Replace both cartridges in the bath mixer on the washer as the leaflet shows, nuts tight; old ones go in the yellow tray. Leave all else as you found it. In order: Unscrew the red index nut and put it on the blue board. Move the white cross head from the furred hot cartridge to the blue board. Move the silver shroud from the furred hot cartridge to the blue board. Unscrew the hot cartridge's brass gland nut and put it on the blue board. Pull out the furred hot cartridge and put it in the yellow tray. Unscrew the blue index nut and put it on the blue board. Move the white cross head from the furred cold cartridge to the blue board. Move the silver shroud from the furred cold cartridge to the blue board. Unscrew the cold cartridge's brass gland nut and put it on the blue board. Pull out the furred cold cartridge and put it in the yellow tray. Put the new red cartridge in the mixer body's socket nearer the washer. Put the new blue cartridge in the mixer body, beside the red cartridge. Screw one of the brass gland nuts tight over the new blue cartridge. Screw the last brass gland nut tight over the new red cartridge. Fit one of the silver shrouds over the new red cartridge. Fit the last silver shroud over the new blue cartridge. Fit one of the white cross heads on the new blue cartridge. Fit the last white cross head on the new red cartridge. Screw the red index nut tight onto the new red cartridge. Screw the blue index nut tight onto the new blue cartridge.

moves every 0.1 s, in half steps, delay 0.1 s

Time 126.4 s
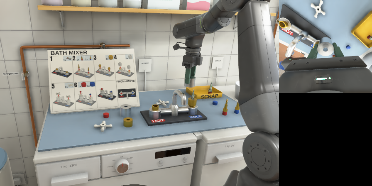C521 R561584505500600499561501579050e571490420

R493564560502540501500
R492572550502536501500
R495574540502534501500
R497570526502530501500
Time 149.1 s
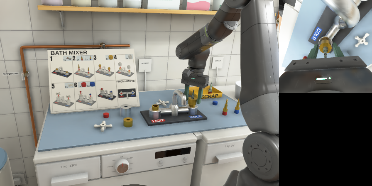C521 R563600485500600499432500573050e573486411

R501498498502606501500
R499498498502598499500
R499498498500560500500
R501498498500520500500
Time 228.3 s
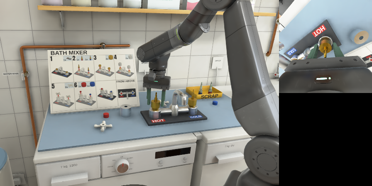C521 R520600473500600500400500505049e556488406

R501498498500394500500
R502498499500394500500
R502498499500394500500
R501498498500394500500
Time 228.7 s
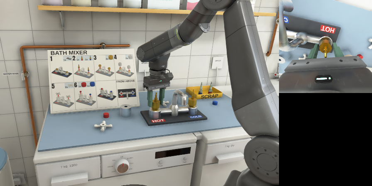C521 R520600473500600500428500430049e556488406

R501498498502394501500
R501500498502394501500
R501498496500394500500
R501498498500394500500
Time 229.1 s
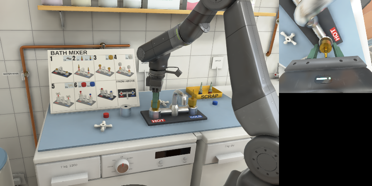C521 R520600473500600500502500400049e556488406

R502498499500394500500
R502500499500394500500
R501498498500394500500
R501498498502394501500
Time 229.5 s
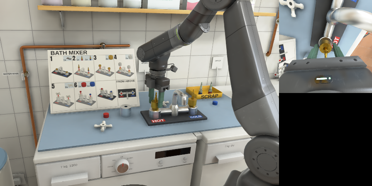C521 R520600473500600500574500433049e555488406

R501498498502394501500
R501498496500394500500
R501498498500394500500
R502500499500418500500
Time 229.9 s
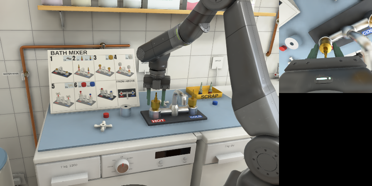C521 R520599473500600500600500508049e556488406

R502500499500462500500
hold
hold
R501498498500500500460
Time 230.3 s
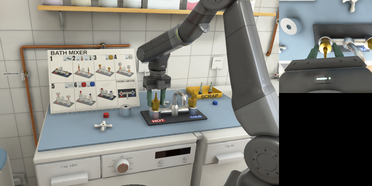C521 R520600473500600500594500535049e555488406

R501498498500500500460
R501498498500500500460
R501498498500500500460
R502498499502500501490
R502498499502500501490
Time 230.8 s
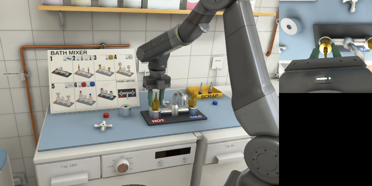C521 R520600473500600500594500535039e556488406

R502498499500524500490
R502498499500568500500
R502498499500598500500
R501498498500606500500
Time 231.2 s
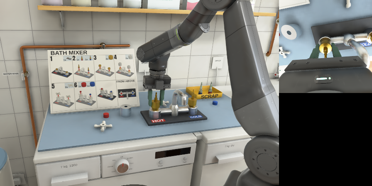C521 R520600473500600500600500501039e556488406

R501498498500606500500
R501498498500606500500
R501498498500606500500
R501498498500606500500
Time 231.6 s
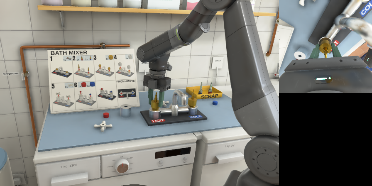C521 R520600473500600500569500428039e556488406

R501498498500606500500
R501498498500606500500
R501496498500606500500
R501496498500606500500
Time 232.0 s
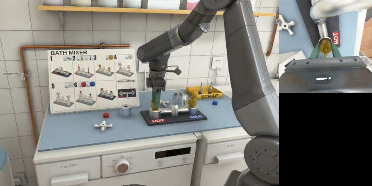C521 R520600473500600500495500400039e556488406

R501496498500606500500
R500496500500606500500
R500496500500606500500
R500496500500606500500
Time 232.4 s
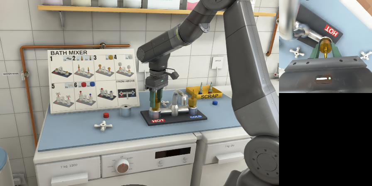C521 R520600473500600500424500435039e556488406

R500496500500608500500
R502496501500608500500
R502496501500606500500
R502496501500606500500
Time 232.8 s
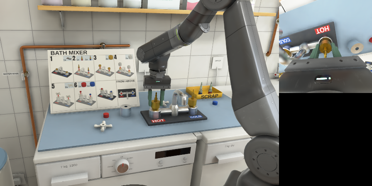C521 R520600473500600500401500512039e556488406

R502496501500606500500
R502496501500606500500
R502496499500606500500
R502496499500606500500
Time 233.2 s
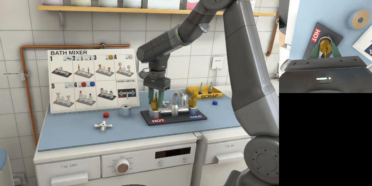C521 R520600473500600500440500580039e555488406

R502496499500606500500
R502496499500606500500
R502496499500606500500
R502496499500606500500
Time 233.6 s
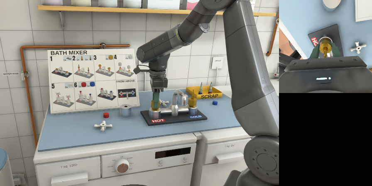C521 R520600473500600500518500598039e556488406

R502496499500582500511
R502496499500540500500
hold
hold
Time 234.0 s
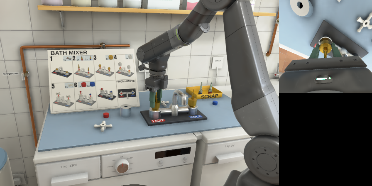C521 R520600473500600500561500579050e556488406

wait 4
R501498496
hold
hold
hold
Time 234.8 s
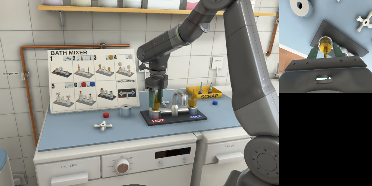C521 R520600473500600500561500579050e556488406

R501498498500454500500
R501498498500410500500
R501498498500396500500
R501498498500394500500
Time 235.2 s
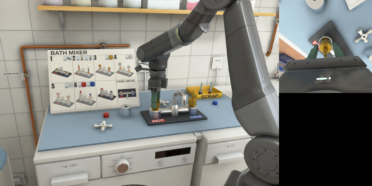C521 R520600473500600500511500599050e556488406

R501498498500394500500
R503500497500394500500
R503500497500394500500
R501498498500394500500
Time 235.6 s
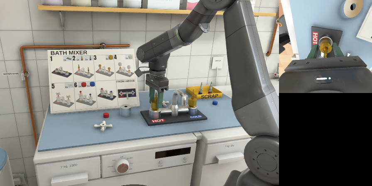C521 R520600473500600500435500576050e555488406

R501498498500394500500
R501498498500394500500
R501498498500394500500
R501498498500394500500
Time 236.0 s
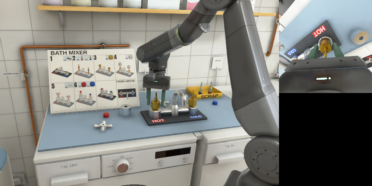C521 R520600473500600500400500505050e555488406

R502498499500394500500
R502498499500394500500
R501498498500394500500
R501498498500394500500
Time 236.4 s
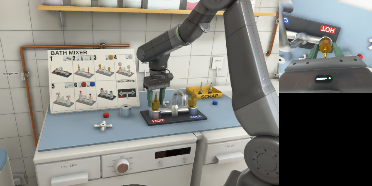C521 R520600473500600500428500430050e556488406

R501498498500394500500
R502500499500394500500
R502500499500394500500
R501498498500394500500
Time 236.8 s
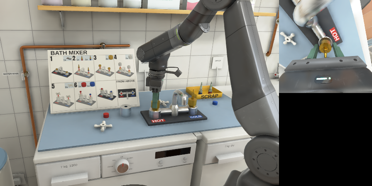C521 R520600473500600500502500400050e556488406

R501498498500394500500
R501498498500394500500
R501498498502394501500
R501498496502394501500
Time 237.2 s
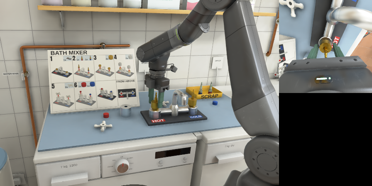C521 R520600473500600500574500433050e555488406

R503498497500394500500
R502498499500394500500
R501498498500394500500
R501498498500400500500
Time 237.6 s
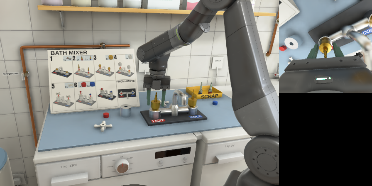C521 R520600473500600500600500508050e556488406

R501498498500438500500
hold
hold
R501500498500500500460
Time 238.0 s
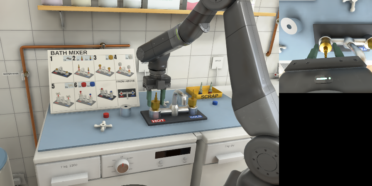C521 R520600473500600500594500535050e556488406

R501500498500500500460
R501498498500500500460
hold
R501498498499500502461
hold
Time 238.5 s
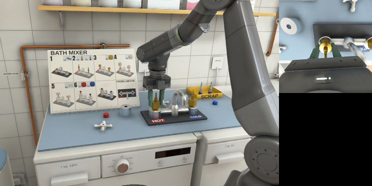C521 R520600473500600500594500535039e555488406

R501498498502508501500
R501498498502546501500
R501498498500586500500
R501498498500602500500
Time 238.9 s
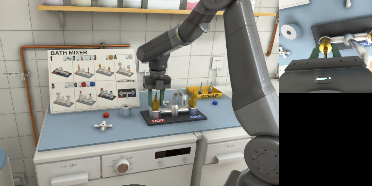C521 R520600473500600500600500501039e555488406

R501498498500606500500
R501498498500606500500
R501498498500606500500
R501498498500606500500
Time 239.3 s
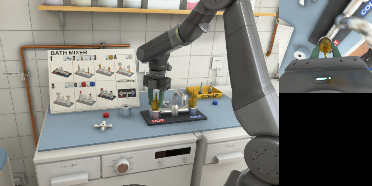C521 R520600473500600500570500428039e555488406

R501498498500606500500
R501498498500608500500
R501498496500608500500
R501498496500606500500
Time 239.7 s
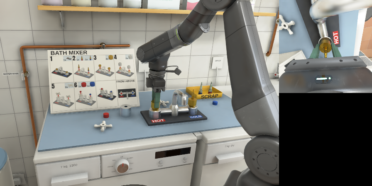C521 R520600473500600500495500400039e555488406

R501498496500606500500
R501496496500606500500
R501496496500606500500
R501496496500606500500
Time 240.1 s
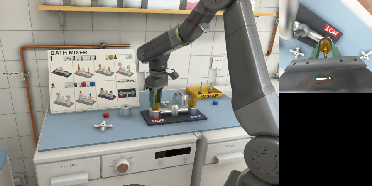C521 R520600473500600500424500435039e556488406

R501496496500606500500
R501496496500606500500
R501496496500606500500
R501496496500606500500
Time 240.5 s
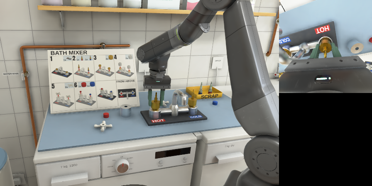C521 R520600473500600500401500511039e556488406

R501496496500606500500
R501496496500606500500
R501496496500606500500
R501496496500608500500
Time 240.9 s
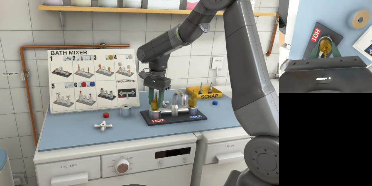C521 R520600473500600500440500580039e556488406

R501496496500608500500
R501496496500606500500
R501496496500606500500
R501496498500606500500
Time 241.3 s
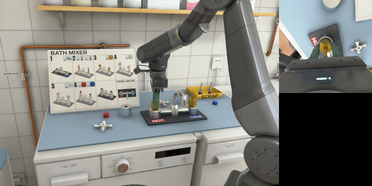C521 R520600473500600500518500598039e556488406

R501496498500598500511
R501496498500560500500
R501496498500520500500
R501496498500504500500
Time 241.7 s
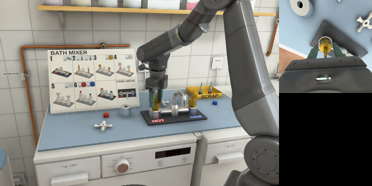C521 R520600473500600500561500579050e556488406

hold
hold
hold
R501500496500454500500
R501500496500408500500
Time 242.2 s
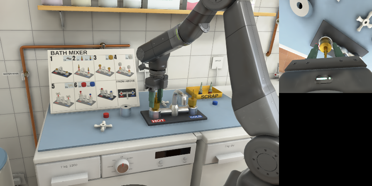C521 R520600473500600500557500582050e555488406

R501498498500394500500
R502498499500394500500
R502498499500394500500
R501498498500394500500
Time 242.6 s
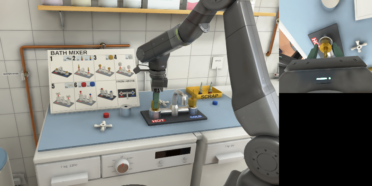C521 R520600473500600500480500598050e556488406

R501498498500394500500
R501498498500394500500
R501498498500394500500
R501498498500394500500
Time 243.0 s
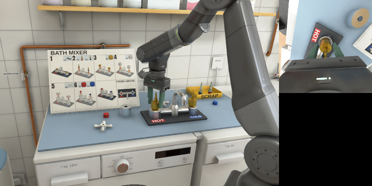C521 R520600473500600500415500553050e556488406

R502498499500394500500
R502498499500394500500
R501498498500394500500
R501498498500394500500
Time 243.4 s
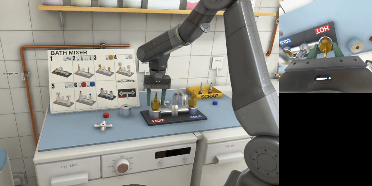C521 R520600473500600500403500474050e556488406

R501500498500394500500
R501500498500394500500
R501498498500394500500
R503498497500394500500
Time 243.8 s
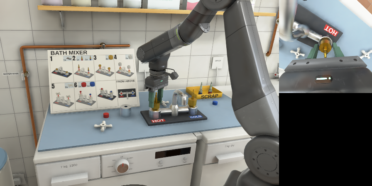C521 R520600473500600500453500412050e556488406

R503498497500394500500
R501498498500394500500
R501498498502394501500
R501498498502394501500
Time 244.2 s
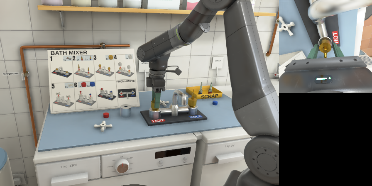C521 R520600473500600500532500405050e556488406

R501498498500394500500
R501500498500394500500
R502500499500394500500
R502498499500394500500
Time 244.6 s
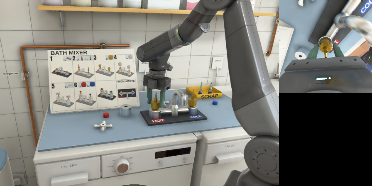C521 R520600473500600500591500459050e556488406

R501498498502394501500
R501498498502402501500
R501498498500440500500
R501498498500480500500
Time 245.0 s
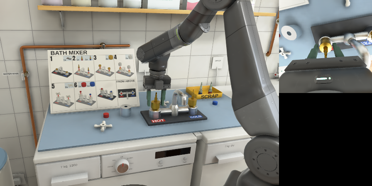C521 R520600473500600500595500532050e555488406

hold
R502498499500500500460
R502498499500500500460
R501498498500500500460
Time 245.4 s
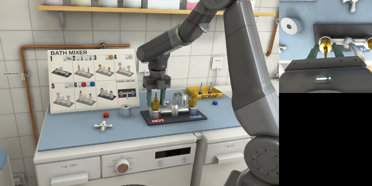C521 R520600473500600500594500535050e556488406

hold
R501498498500502500461
hold
R501498498500508500500
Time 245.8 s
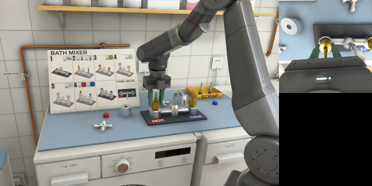C521 R520600473500600500594500535039e556488406

R501498498500544500500
R501498498500584500500
R501498498500604500500
R501498498500606500500
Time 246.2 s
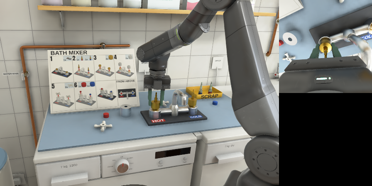C521 R520600473500600500598500481039e555488406

R501498496500606500500
R501498496500606500500
R501498496500606500500
R501498498500606500500
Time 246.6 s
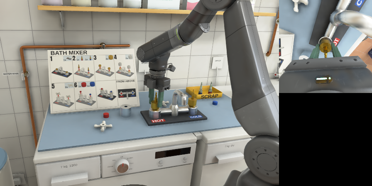C521 R520600473500600500554500416039e556488406

R501498498500606500500
R501498498500606500500
R501498496500606500500
R501498496500606500500
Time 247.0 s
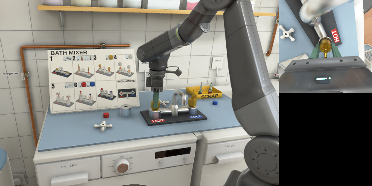C521 R520600473500600500475500403039e556488406

R501498496500608500500
R501498496500608500500
R501498496500606500500
R501498496500606500500
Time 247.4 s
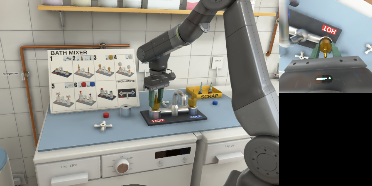C521 R520600473500600500412500452039e556488406

R501498496500606500500
R501498496500606500500
R501498496500606500500
R501498496500606500500
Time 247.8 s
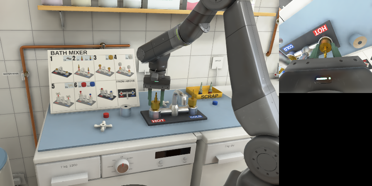C521 R520600473500600500405500531039e556488406

R501496496500606500500
R501496496500606500500
R501496496500606500500
R501498498500608500500
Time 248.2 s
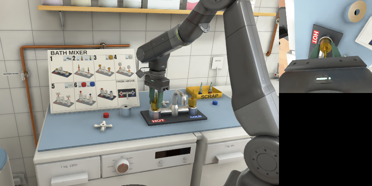C521 R520600473500600500456500590038e555488406

R502498499500610500500
R503498497500612500500
R503498497502612501500
R501498496500604500500
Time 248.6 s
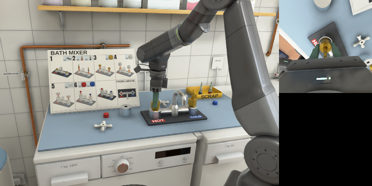C521 R520600473500600500536500593040e556488406

R501498498500564500500
R501498498500524500500
hold
hold
